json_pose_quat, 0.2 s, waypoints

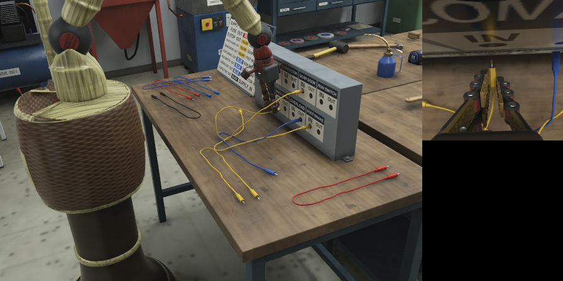R 679 -101 82, 19 0 -98, -1 -100 0, 11. Base. Camera -33 -1325 716, 31 82 -47, 92 -38 -7
{"arm": {"position": [0.679, -0.101, 0.082], "rotation": [0.001, -0.995, 0.006, -0.096], "gripper": 0.011}, "base": [0.000, 0.000, 0.000]}

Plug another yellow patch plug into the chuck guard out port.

{"arm": {"position": [0.685, -0.100, 0.082], "rotation": [0.001, -0.995, 0.006, -0.098], "gripper": 0.000}}
